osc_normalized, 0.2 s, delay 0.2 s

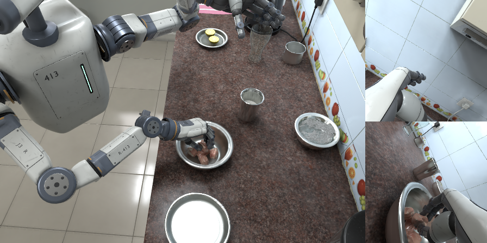R 364 254 55, 41 23 -88, 6 96 28, 13, tips 15 31 124, 22 60 126, 4 59 125, -12 53 122, -28 55 109. L 369 408 421, 91 -15 -39, -18 -98 -4, 96, tips 15 12 123, 21 -106 124, 4 -106 125, -13 -107 122, -28 -104 102. Camera 696 -119 804, -47 40 -79, 65 76 0

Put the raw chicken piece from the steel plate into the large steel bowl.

[0.000, 0.000, -0.008, 0.000, 0.000, 0.000, 0.31, -0.002, -0.113, 0.007, 0.002, 0.113, 0.011, -0.001, 0.113, 0.005, -0.003, 0.105, 0.006, -0.007, 0.120, 0.013, 0.000, 0.000, 0.000, 0.000, 0.000, 0.000, -0.95, 0.000, -0.013, 0.003, 0.000, 0.016, 0.003, 0.000, 0.016, 0.000, 0.000, 0.016, 0.000, 0.000, 0.009, 0.006]
